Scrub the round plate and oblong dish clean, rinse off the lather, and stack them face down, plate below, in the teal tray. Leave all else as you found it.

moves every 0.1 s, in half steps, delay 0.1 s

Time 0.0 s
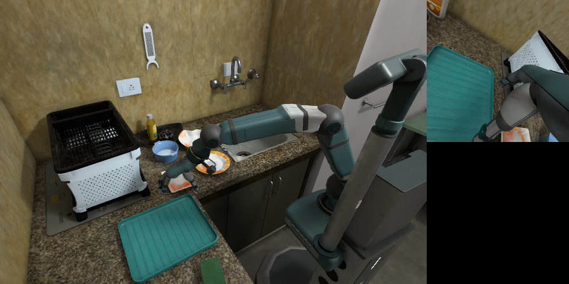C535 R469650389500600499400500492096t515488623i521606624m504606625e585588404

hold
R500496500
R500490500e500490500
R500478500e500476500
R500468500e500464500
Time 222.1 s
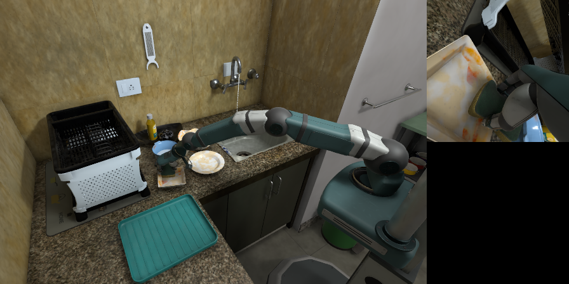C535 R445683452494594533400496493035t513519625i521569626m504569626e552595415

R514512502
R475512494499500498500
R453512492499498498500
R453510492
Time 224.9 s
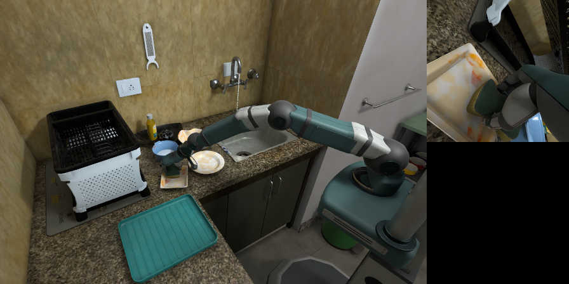C535 R448684452495594533400496494035t513519625i522569626m504569626e553592416

R499506498
hold
R496508498
R478508495
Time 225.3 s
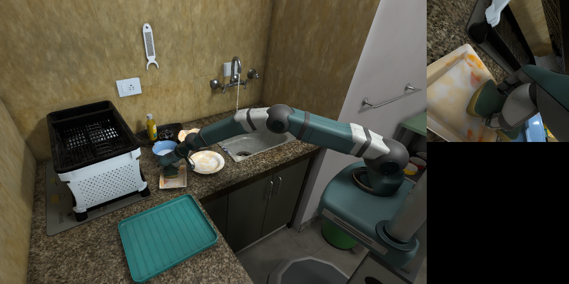C535 R447684452495594533400497493035t513519625i522569626m504569626e552594415

R464510493498498501500
R489510496500500500500
R528508503500502500500
R552508508498504501500
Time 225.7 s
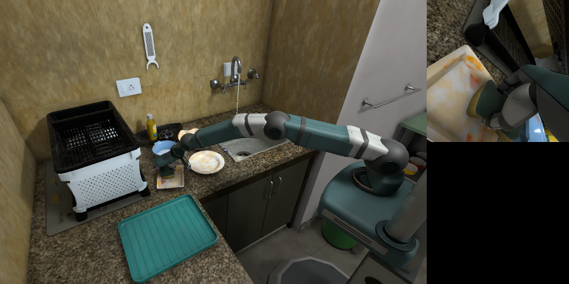C535 R443684451494594532400497492035t513519625i522569626m504568626e551599415

R550508509498504501500
R514508502
R473508495499500498500
R450508491499498498500
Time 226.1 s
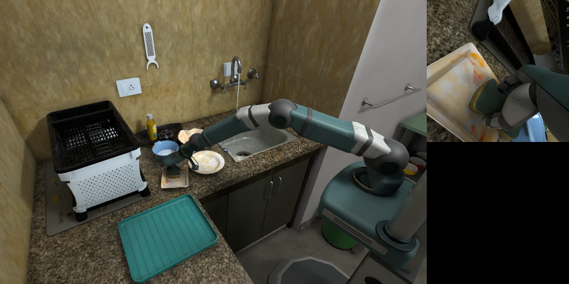C535 R450684452494594533400496494035t513519625i522569626m504569626e553590416

R451508490500498500500
R489508496
R530506502500502500500
R552506508500504500500
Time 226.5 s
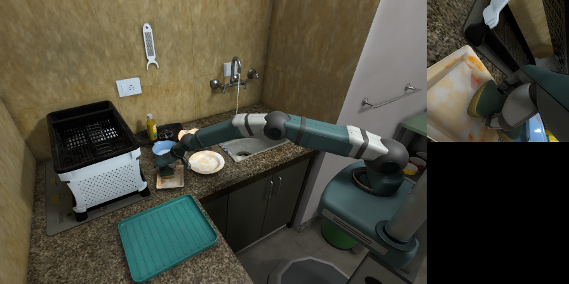C535 R443685451494594532400497492035t513519625i522569626m504568626e551599415

R549506507
R513508500
R473508495
R450508491499498498500
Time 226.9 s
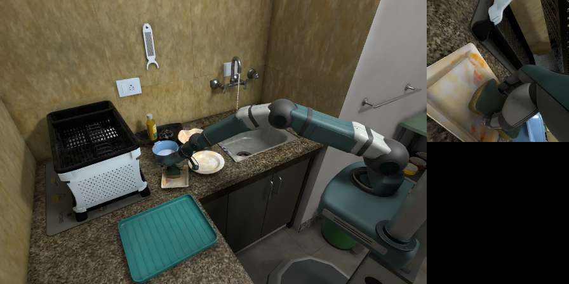C535 R450684452494594533400496494035t513519625i522569626m504569626e553590416

R453506492
R489506496
R530506502498502501500
R551506506498504501500
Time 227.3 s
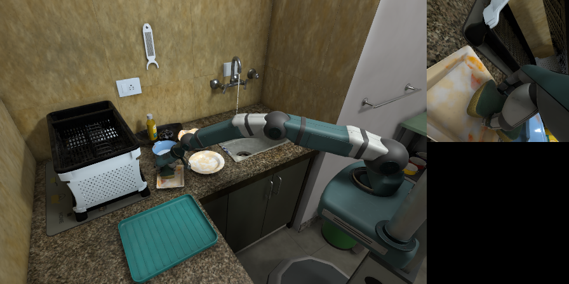C535 R443685451495594532400497492035t513519625i522569626m504569626e551599415

R549506507498504501500
R514508502
R473508495499498498500
R450508491
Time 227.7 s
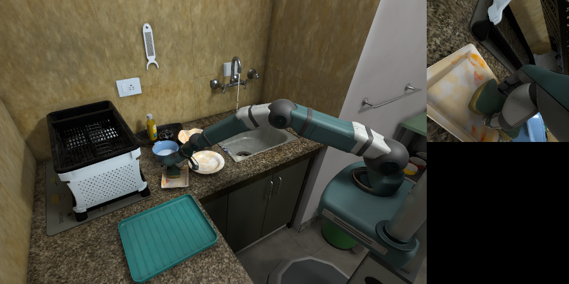C535 R450684452494594532400496494035t513519625i522569626m504569626e553590416

R453506492500498500500
R489506496
R528506503500502500500
R552506508498504501500
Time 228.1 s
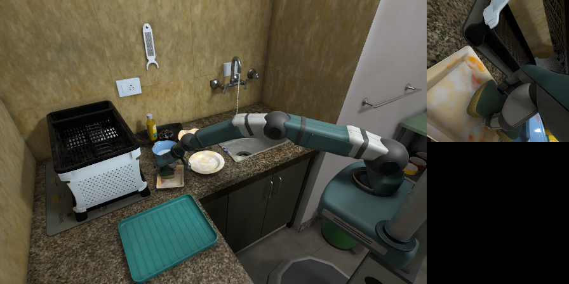C535 R443685451494594533400497492035t513519625i521569626m504569626e551599415

R549506507498504501500
R513506500
R473508495499500498500
R450508491499498498500
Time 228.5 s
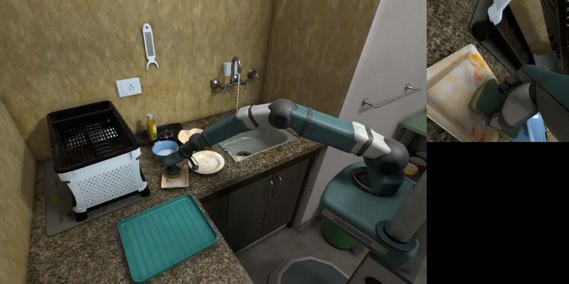C535 R450684452494594533400496494035t513519625i522569626m504569626e553590416

R453506492500498500500
R489506496
R530506502500502500500
R552506508500504500500
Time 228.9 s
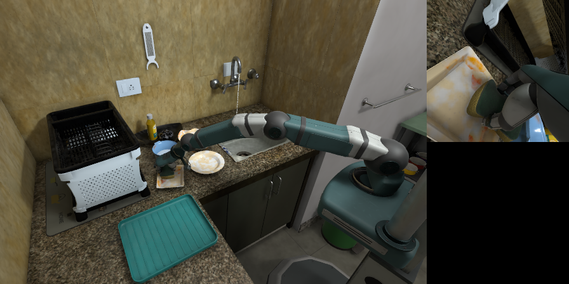C535 R443685451494594532400497492035t513519625i521569626m504569626e551599415

R549506507
R511508501
R473508495
R451508490499498498500
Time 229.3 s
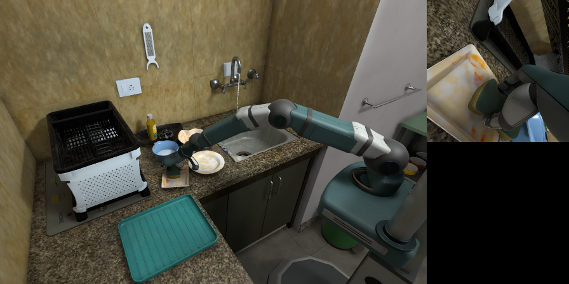C535 R450684452494594533400496494035t514519625i522569626m504569626e553590416

R451506490
R489506496
R529506505
R552506508498504501500
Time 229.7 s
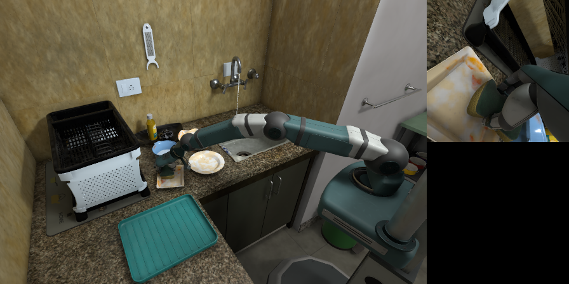C535 R443685451495594532400497492035t513519625i521569626m504569626e551599415

R549506507498506501500
R513506500498502501500
R476500496
R473462495499498498500
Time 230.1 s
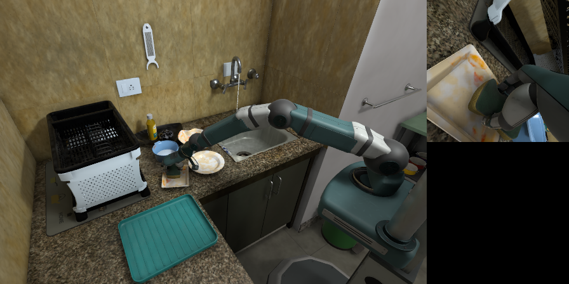C535 R450684452494594532400496494035t513519625i522569626m504569626e553590416

R488426497
R499436498
R502474499
hold
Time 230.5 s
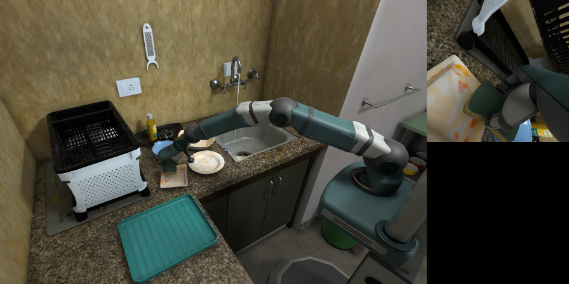C535 R447674452494594532400496493036t514518625i522570626m504569626e554587415

hold
hold
hold
hold
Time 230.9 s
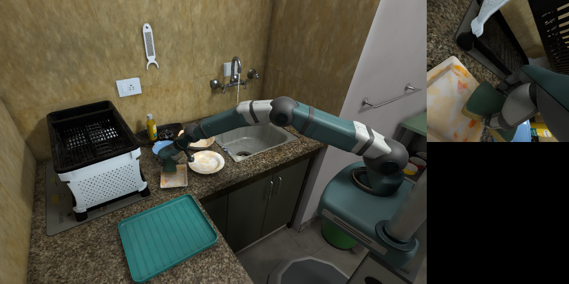C535 R447674452495595532400497493036t514518625i522570626m504569626e554587415

R503468500500502500500
R511436504496506501500
R534430514487518500500
R560450524477532500500
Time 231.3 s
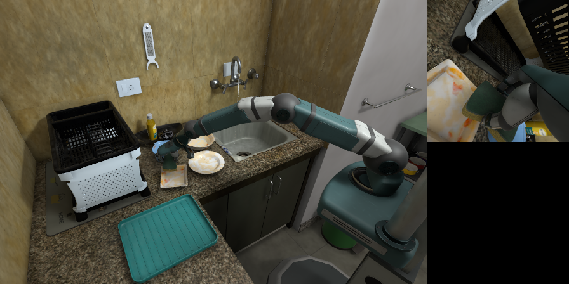C535 R447667452495595531400496495036t515518625i522570626m504569626e556582415

R573464531471542502500
R580468534468546502500
R583472534470546501500
R576476532473542501500
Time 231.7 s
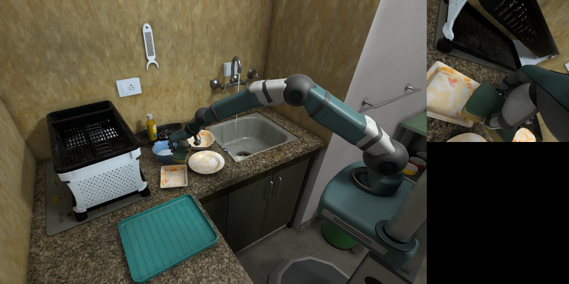C535 R462659457499599513403496524036t515518625i522570626m504569626e564567417

R549484520483528501500
R517494509
hold
hold
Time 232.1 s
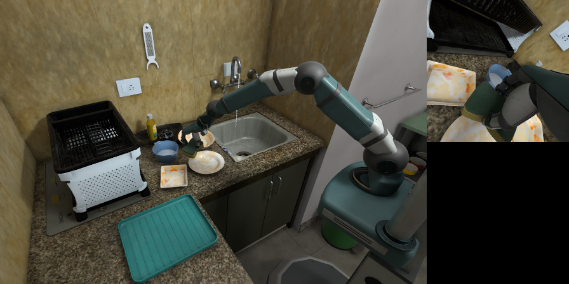C535 R473655460500600500410500543036t515518625i522570626m504569626e570560418

hold
R471520479501500507500
R439542459500500516500
R425554447498500520500
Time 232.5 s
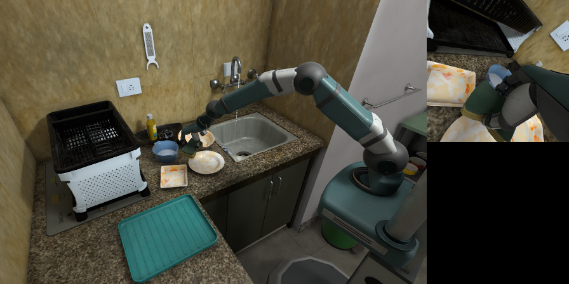C535 R470656459498600500410498543036t515518625i522570626m504569626e569561418

R425552447498500520500
R428550447496500521500
R429552449496500521500
R443558461497500515500
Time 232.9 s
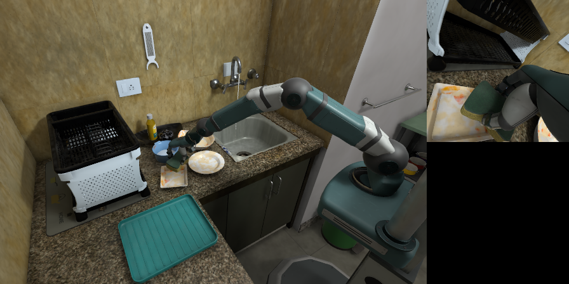C535 R454667449484599498411487543036t515518625i522570626m504569626e560573415

R466564476499500511500
R486564488
R495558494
R501536492
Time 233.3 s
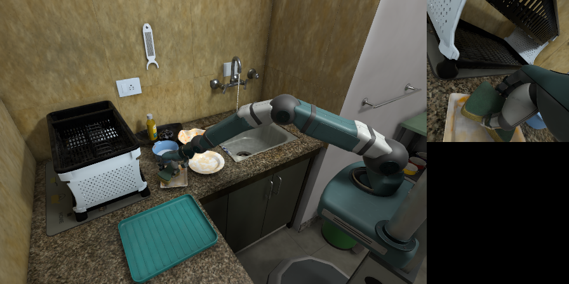C535 R446680443477597496412480543036t515518625i522570626m504569626e554585413

R505518483500498500500
R507516467500494497500
R508514458500494497500
R503510488500498497500
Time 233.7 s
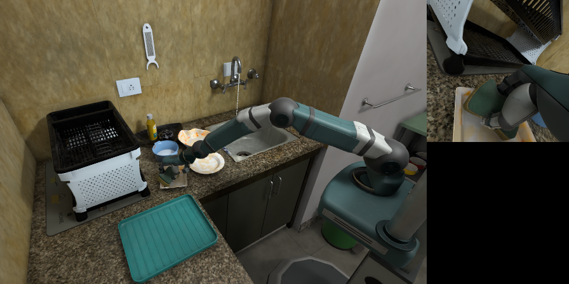C535 R446684440475597496412479542034t514520625i521569626m504569626e553586412

R497510525500504497500
R494510551499506498500
R494510551499506498500
R501508514
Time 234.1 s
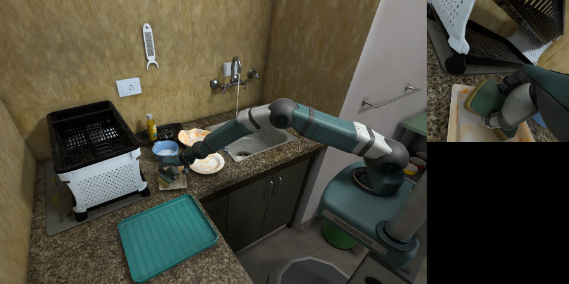C535 R445684442476597496412479543035t516520625i522569626m504569626e553588413

R507508474500496500500
R510506451502492499500
R510506454
R503506488
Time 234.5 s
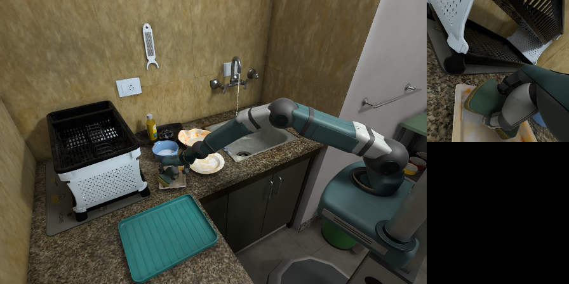C535 R446684439476597496411479542034t514520625i521570626m504569626e553587412

R497506528499504498500
R493506549499506498500
R493506549500506500500
R500508513500502500500
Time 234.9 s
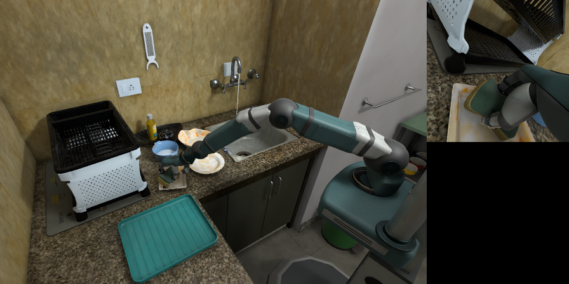C535 R446684442476597496412480543034t516520625i522569626m504569626e553588413

R507506474500496500500
R511506453502492499500
R510506454
R504506489
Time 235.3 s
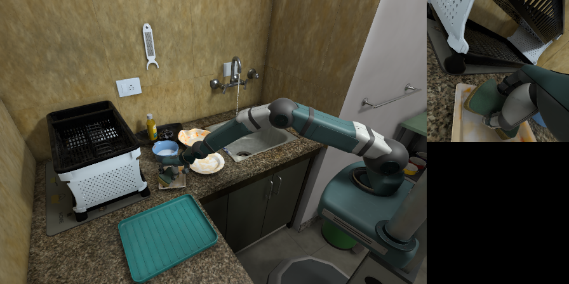C535 R446684439476597496411479541034t514521625i521570626m504569626e553587412

R497506528499504498500
R491506550499508498500
R493506549500506500500
R500506513
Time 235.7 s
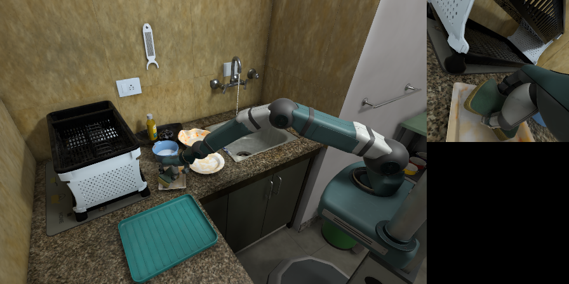C535 R445684442476597496412480543034t516520625i522570626m504569626e553588413

R507506474500496500500
R510506451502492499500
R510506454
R504506489
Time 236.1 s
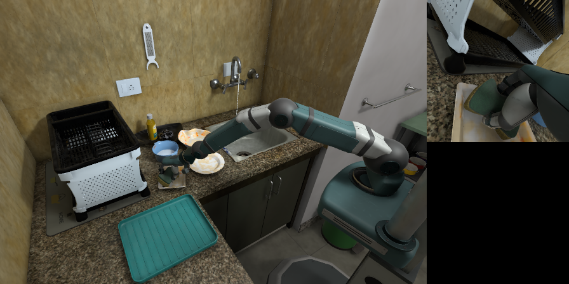C535 R446684439476597496411479541034t514521625i521570626m504569626e553587412

R497506528499504498500
R493506549499508498500
R494506548500506500500
R500506513500502500500
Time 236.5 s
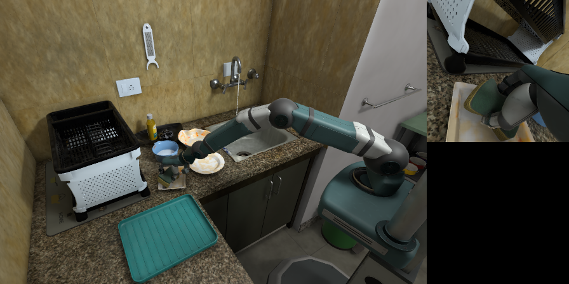C535 R446684442476597496412480543034t516520625i522570626m504569626e553588413

R505506478500496500500
R506506475
R504506489
hold
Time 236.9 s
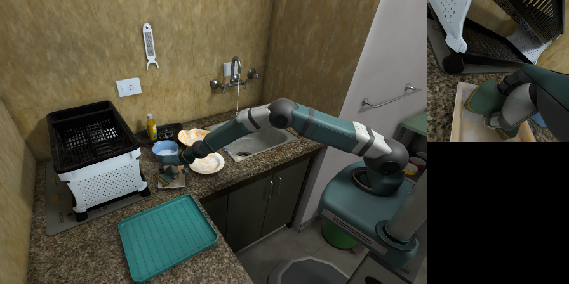C535 R446684441476597496412479542034t515520625i522570626m504569626e553587413

hold
R506510475499496498500
R509512463
R503512488
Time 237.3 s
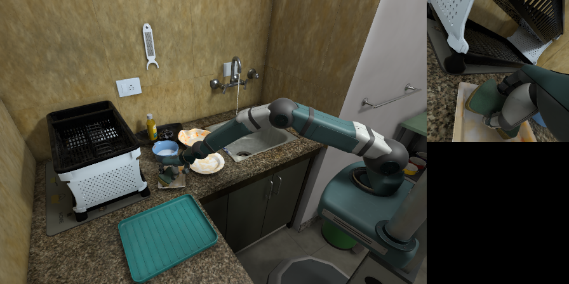C535 R446684439476597496411479542033t514521625i521570626m504569626e553587412

R495512527502504499500
R494512551500506500500
R494512551500506500500
R501512514
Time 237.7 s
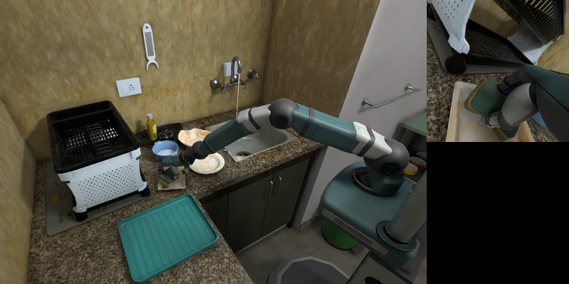C535 R445684442476597496412480543034t517520625i522570626m504569626e553588413

R506512475502496499500
R510512451502492499500
R511510453
R504510486
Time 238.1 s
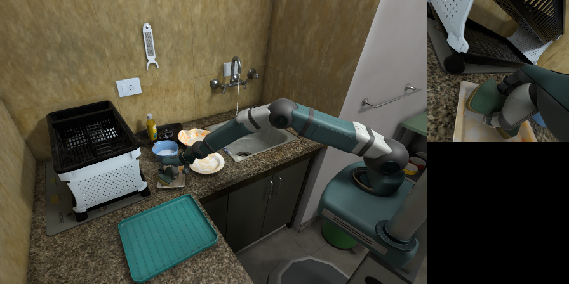C535 R446684440476597496411479541032t514523624i522570626m504570626e553587412

R495510527499504498500
R494512551499508498500
R494512551
R500512516
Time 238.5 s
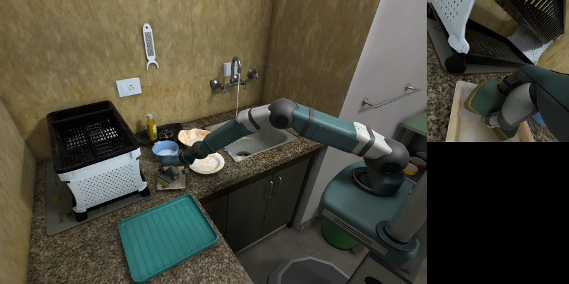C535 R446684442476597496412480543034t517521625i522570626m504569626e553588413

R506512475500496500500
R510512451500492500500
R510510451
R504510486
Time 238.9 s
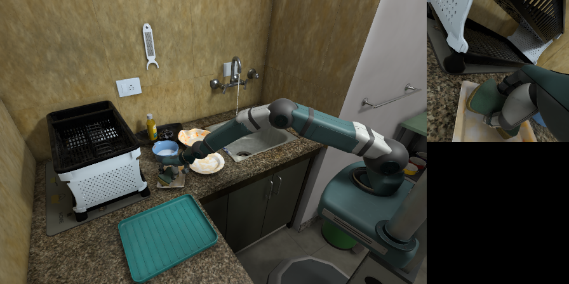C535 R446684440476597496411480542032t514523624i522570626m504570626e553587412

R498510527500504500500
R494512551500506500500
R494512551500506500500
R500512516502502499500
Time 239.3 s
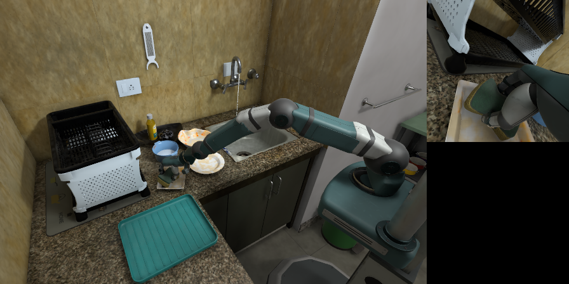C535 R446684442476597496412480543034t517521625i522570626m504569626e553588413

R507512477502496499500
R510512451500494500500
R510510451500494500500
R504510486500498497500
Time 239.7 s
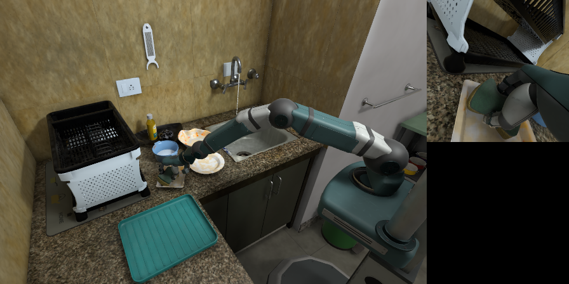C535 R446684440476597496412479542032t513523624i522570626m504570626e553587412

R497510528500504497500
R492512552500508500500
R493512549500506500500
R500512513
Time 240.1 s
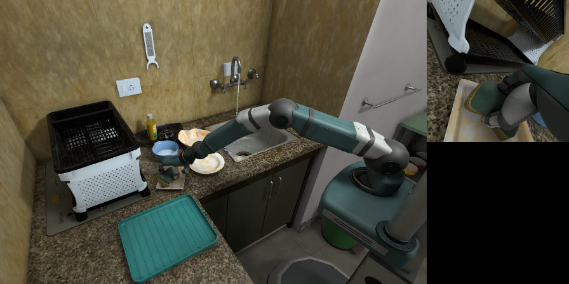C535 R445684442476597496412480543034t517521625i522570626m504569626e553588413

R507512477500496500500
R511512453500494500500
R511510453500494500500
R504510486
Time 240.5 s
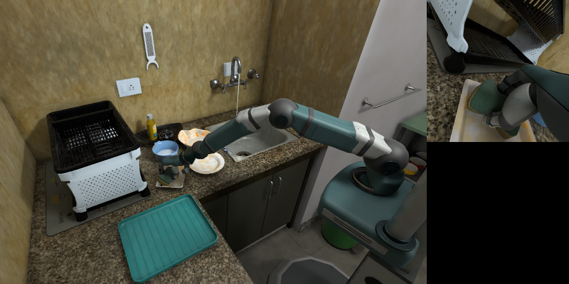C535 R446684440476597496412480542032t514523624i522570626m504570626e553587412

R495510527502504499500
R492512552499506498500
R494512551500506500500
R500512513500502500500
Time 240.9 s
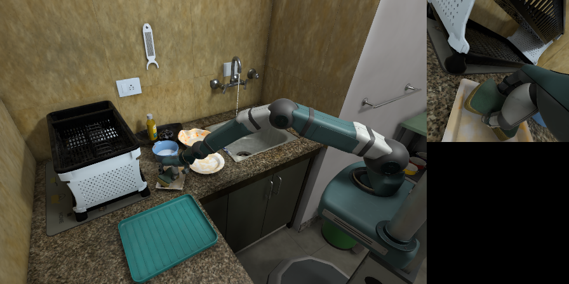C535 R445684442476597496412480543034t517521625i522570626m504569626e553588413

R507512474500496500500
R510512451500494500500
R510510454500494500500
R504510489500498497500
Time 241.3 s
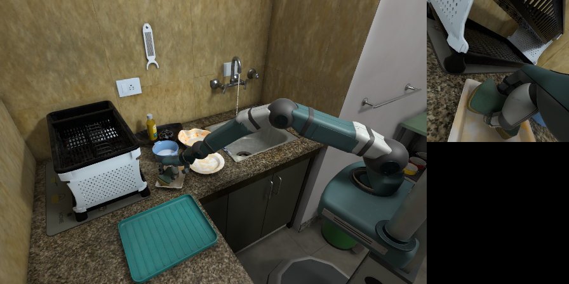C535 R446684439476597496412479542032t513523624i522570626m504570626e553587412

R497510528500504497500
R494512551500506500500
R493512549500506500500
R500512513500502500500
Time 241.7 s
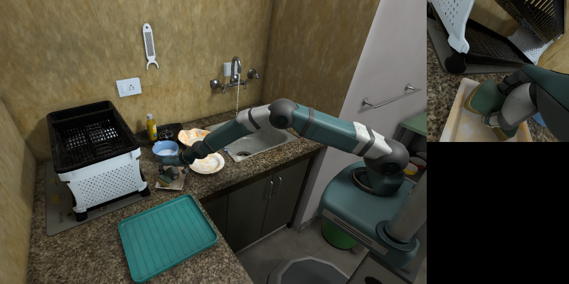C535 R446684442476597496412480543034t517521625i522570626m504569626e553588413

R506512475500496500500
R511512453500494500500
R511510453500494500500
R504510486
